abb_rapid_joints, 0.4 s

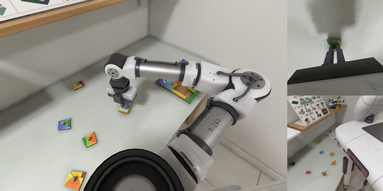R joints 66 98 -84 134 100 -88 99, 585 12 31, 0 0 -100, -51 -86 0, 11. Torso joints 481. Base. Camera 245 -14 507, 62 -11 -77, -18 -98 0
MoveAbsJ [65.6,98.4,-84.1,133.7,100.0,-88.4,99.0], vmax, fine, tool0;
g_MoveTo 10.7;
Set_torso [481.3];
Set_base [0.0,0.0,0.0];

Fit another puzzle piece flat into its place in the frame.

MoveAbsJ [69.9,98.9,-78.5,129.6,104.0,-92.9,86.4], vmax, fine, tool0;
g_MoveTo 0.0;
Set_base [-0.2,-0.1,0.0];
